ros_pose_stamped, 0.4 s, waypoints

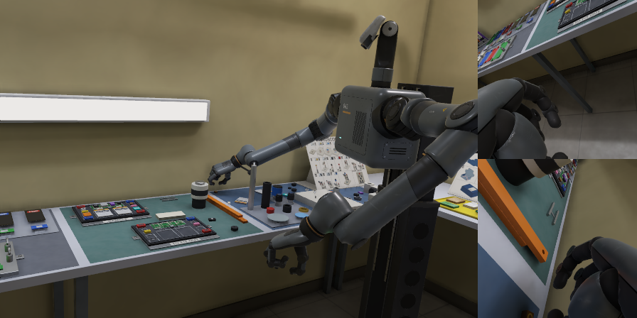R 478 -632 49, 25 -41 -88, 95 29 13, 12, tips 17 26 108, 26 66 109, 6 44 74, -13 40 67. L 439 339 100, 1 0 -100, -84 55 -1, 16, tips 17 -24 108, 26 -69 109, 6 -44 75, -13 -40 66. Base. Camera 766 1242 588, -20 -96 -21, -98 19 8
right_pose: {position: {x: 0.4779, y: -0.6317, z: 0.0485}, orientation: {x: 0.590, y: 0.769, z: -0.090, w: 0.229}}
right_gripper: {position: 0.0122}
right_thumb: {thumb_x: 0.0171, thumb_y: 0.0263, thumb_z: 0.1079}
right_index: {index_x: 0.0257, index_y: 0.0660, index_z: 0.1088}
right_middle: {middle_x: 0.0056, middle_y: 0.0438, middle_z: 0.0745}
right_ring: {ring_x: -0.0131, ring_y: 0.0402, ring_z: 0.0667}
left_pose: {position: {x: 0.4386, y: 0.3388, z: 0.0999}, orientation: {x: -0.477, y: 0.879, z: -0.003, w: 0.003}}
left_gripper: {position: 0.0163}
left_thumb: {thumb_x: 0.0173, thumb_y: -0.0236, thumb_z: 0.1076}
left_index: {index_x: 0.0260, index_y: -0.0689, index_z: 0.1091}
left_middle: {middle_x: 0.0056, middle_y: -0.0439, middle_z: 0.0748}
left_ring: {ring_x: -0.0131, ring_y: -0.0400, ring_z: 0.0663}
base: {forward: 0.0000, left: 0.0000, turn_left: 0.000}

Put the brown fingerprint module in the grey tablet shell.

right_pose: {position: {x: 0.4768, y: -0.6473, z: 0.0091}, orientation: {x: 0.575, y: 0.778, z: -0.087, w: 0.236}}
right_gripper: {position: 0.0123}
right_thumb: {thumb_x: 0.0174, thumb_y: 0.0263, thumb_z: 0.1079}
right_index: {index_x: 0.0256, index_y: 0.0661, index_z: 0.1087}
right_middle: {middle_x: 0.0056, middle_y: 0.0438, middle_z: 0.0746}
right_ring: {ring_x: -0.0134, ring_y: 0.0408, ring_z: 0.0659}
left_pose: {position: {x: 0.4385, y: 0.3392, z: 0.0998}, orientation: {x: -0.477, y: 0.879, z: -0.003, w: 0.003}}
left_thumb: {thumb_x: 0.0174, thumb_y: -0.0231, thumb_z: 0.1076}
left_index: {index_x: 0.0258, index_y: -0.0694, index_z: 0.1085}
left_middle: {middle_x: 0.0056, middle_y: -0.0438, middle_z: 0.0743}
left_ring: {ring_x: -0.0133, ring_y: -0.0401, ring_z: 0.0659}
base: {forward: 0.0001, left: 0.0000, turn_left: 0.000}
